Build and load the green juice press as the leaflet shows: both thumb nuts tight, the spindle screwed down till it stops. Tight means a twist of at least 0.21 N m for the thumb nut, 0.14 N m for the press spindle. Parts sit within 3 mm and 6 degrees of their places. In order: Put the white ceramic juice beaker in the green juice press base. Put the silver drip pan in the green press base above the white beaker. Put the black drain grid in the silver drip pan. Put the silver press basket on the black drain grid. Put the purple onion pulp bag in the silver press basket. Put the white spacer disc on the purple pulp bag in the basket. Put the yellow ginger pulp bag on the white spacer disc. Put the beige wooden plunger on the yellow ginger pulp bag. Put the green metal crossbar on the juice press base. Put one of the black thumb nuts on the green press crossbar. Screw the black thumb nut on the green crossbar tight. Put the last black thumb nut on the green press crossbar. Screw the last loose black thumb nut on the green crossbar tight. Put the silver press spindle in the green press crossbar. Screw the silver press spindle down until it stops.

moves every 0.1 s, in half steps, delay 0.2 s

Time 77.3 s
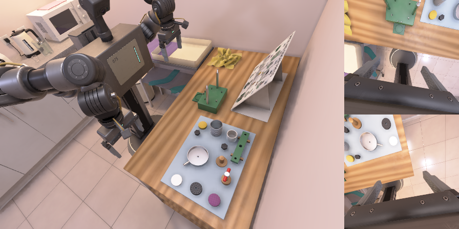C549 R440620322500600500443500418110e378549330 L481612440500600500443500418110e510544495

hold
R500494500 L500494500
R500482500e500482500 L500482500e500482500
R500466500e500464500 L500466500e500464500
R500450502e500450500 L500450502e500450500
R498440502e500448504 L500442502e496446502
R500442500e500450504 L500442502e496448502
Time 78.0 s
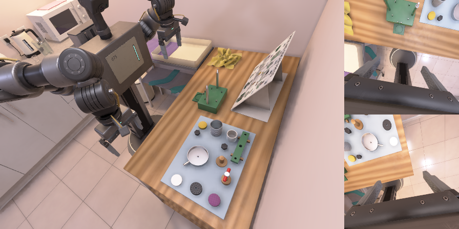C549 R440614322500600500442500418110e379544330 L482606440500600500443500418110e509538495

R500450500e500452502 L500450500e498452500
R500456500e500456500 L500456500e500456498
R500458500e500456500 L500458498e500456498
R500464500e500460496 L500464500e504460498
R500478500e499472494 L500478500e506472497
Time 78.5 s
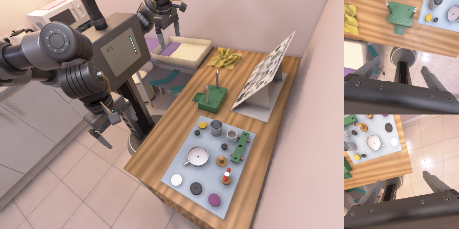C549 R440602322500600500442500418110e379532331 L482593440500600500443500418110e509526496

hold
hold
L500500500
hold
hold
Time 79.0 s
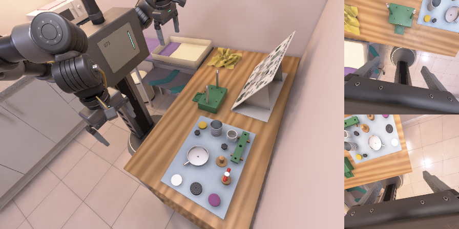C549 R440599321500600500443500418110e378528330 L482590440500600500443500418110e510523495

B500500502
B501500510
B502500523
R504500502 B503500538
L504500504 B505500552
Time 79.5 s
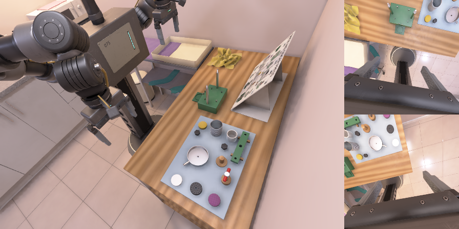C549 R444599322500600500445500417110e383528329 L482590442500600500445500417110e509522498

R506498505 B506500563
B506500570
R502500502 B507500576
L498500502 B507501577
B507500575
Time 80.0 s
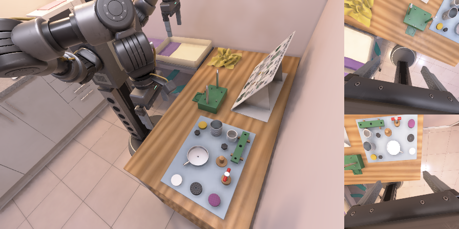C549 R478599338500600500465500406110e417528330 L488590463500600500465500406110e502522524

L500500502 B506500570
B506500563
B505500552
L498498498 B504500539
B502500525
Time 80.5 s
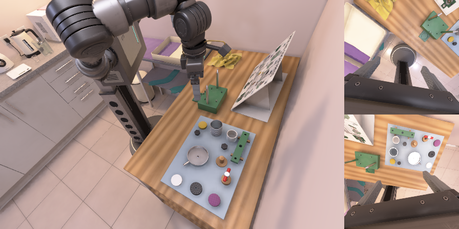C549 R510599362500600500488500401110e452528339 L490590485500600500488500401110e488523548

R496500496
R495498493 L498500496
hold
R498500498
hold
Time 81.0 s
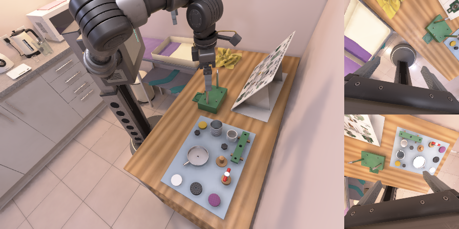C549 R514599366500600500493500400110e457528342 L489590489500600500493500400110e485522551

hold
hold
hold
R500502498500500500497
R506520497e504502500
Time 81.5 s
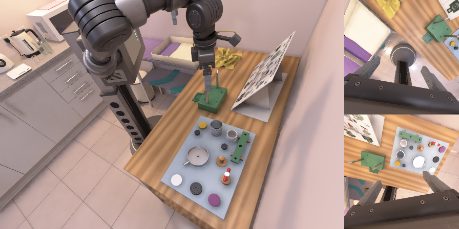C549 R514599366500600500493500400110e457528342 L489590489500600500493500400110e485522551

R515542493500500500490e510508501
R525570488500502500500e522524496
R535590485500502500492e533542491
R540604481e541556490
R540608479500502500493e543560492
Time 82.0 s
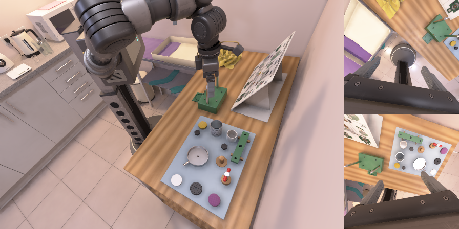C549 R518611364500600500492500400092e461533341 L489590489500600500493500400110e485522551

R540608479e543562494
R540608481500502498493e543568494
R540606483500502498500e543582492
R540608481500502498493e541586494
R540610479500502498500e540592498
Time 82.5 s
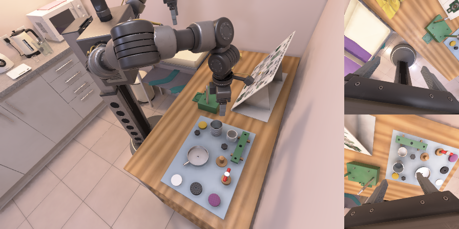C549 R528638359499600500490500400078e473549340 L489590489500600500493500400110e485523551

R540608479500502498494e538590503
R538602483e537586511
R535590485500502498500e531580513
R527568490
R517546491500502498500
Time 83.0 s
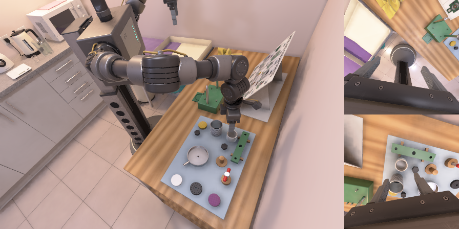C549 R537663355499600500489500401065e482570342 L489590489500600500493500400110e485522551

R508524495
R504512498500502500503
R502504500
hold
R500500500500500500495
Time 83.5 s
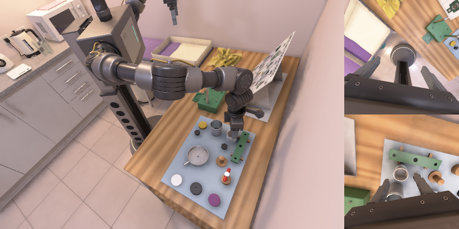C549 R540670354500600501487501401068e484576343 L489590489500600500493500400110e485522551

hold
hold
hold
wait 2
R498516502498498500500
R496532504
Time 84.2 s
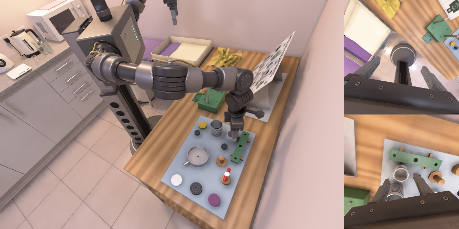C549 R540670354500600501487501401063e484576343 L489590489500600500493500400110e485522551

R495550506
R500554504500500498500
R500546502
R500532500
R498516500
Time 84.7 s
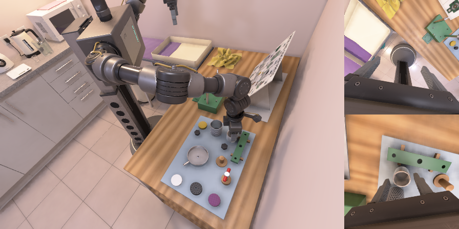C549 R539681354500600500488500401063e485583344 L489590489500600500493500400110e485522551

R500508500
hold
R500502500
hold
R498500500500500500478
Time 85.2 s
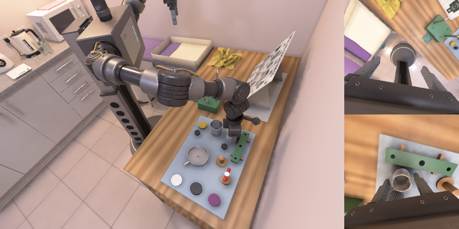C549 R539683354500600500488500401063e486584344 L489590489500600500493500400110e485522551

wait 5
R500500500500500500493
hold
hold
R500478500
R500452500
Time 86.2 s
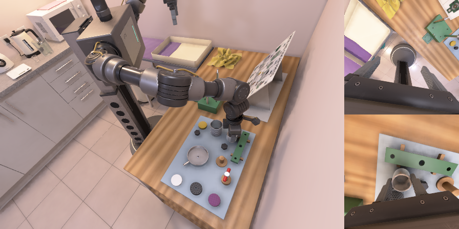C549 R539683354500600500488500401047e486584344 L489590489500600500493500400110e485522551

R500418502e492444495
R495400506500496500500
R478394518500482500500
R457406532500464502500
R436428547500446502500
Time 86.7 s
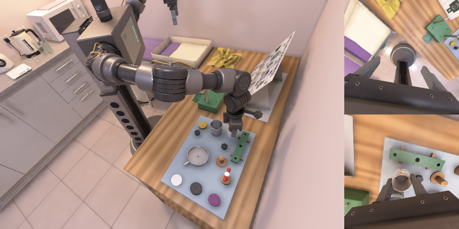C549 R539667355501600500490500400047e482572341 L489590489500600500493500400110e485523551

R423450557500434502500
R414470563500430502500e470462479
R414482567500428502500e477470486
R420488569500426502500e488474497
R427490572500426502500e497480506
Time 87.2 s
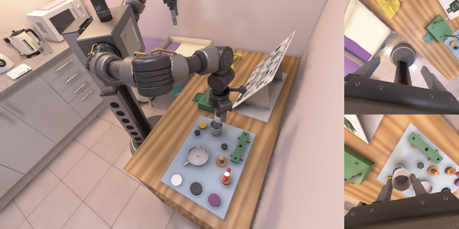C549 R522653367501600499538499407047e474561336 L489590489500600500493500400110e485522551

R439488575500426502500e508480519
R447490580502428502500e517480530
R460488585502428502500
R470488590500428502500
R482488593500428502500
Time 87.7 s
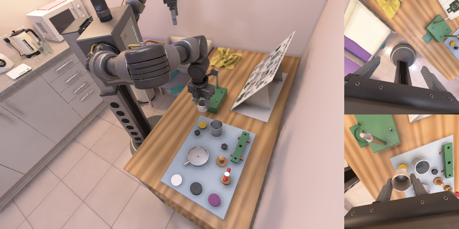C549 R507650385501600499584499446047e476555340 L489590489500600500493500400110e485522551

R492488596500428502500
R501490598500428500500
R509490603502428500500e542484590
R515494604502428500500e538482596
R517502604500430500500e538492598
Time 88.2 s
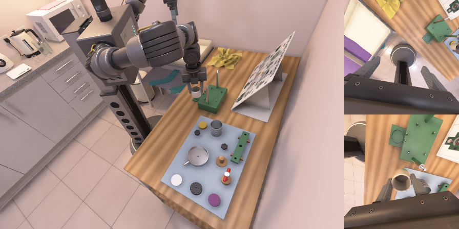C549 R504648408500600499600500505047e487552359 L489590489500600500493500400110e485522551

R515524600500432500500e540514596
R514550590500440500500e538532588
R511582555502460500500
R506604525
R502610504502496498500
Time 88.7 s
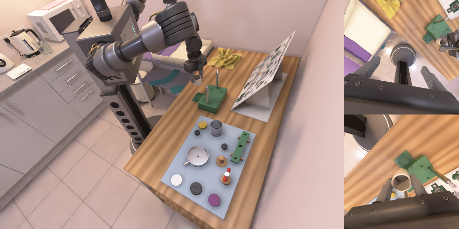C549 R508653432500600499582501558047e497556381 L489590489500600500493500400110e485523551

R500600498500500498500
R500576496
R500552498e507536509
R500528500
R498514500
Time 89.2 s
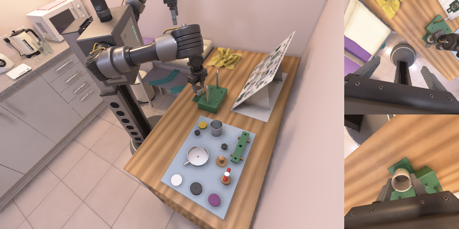C549 R508676434500600500579500561047e501573384 L489590489500600500493500400110e485522551

hold
hold
hold
R500500500
hold
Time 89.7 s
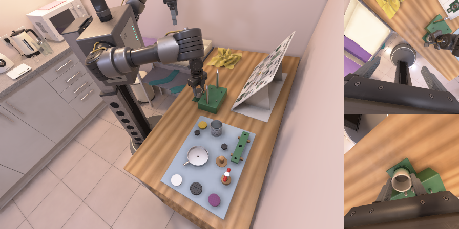C549 R508679434500600500579500561047e501574385 L489590489500600500493500400110e485522551

hold
R500502500
R500504500
R500508500
R502510502
R500510502
R500510500
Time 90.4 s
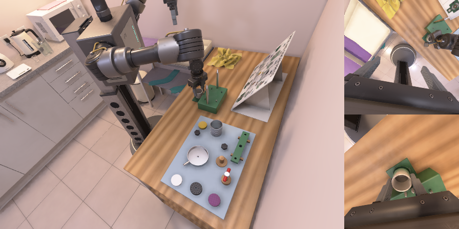C549 R508681434500600500579500561047e501575385 L489590489500600500493500400110e485522551

R500510498
R500510500
R500510500
R500510500
R500500500
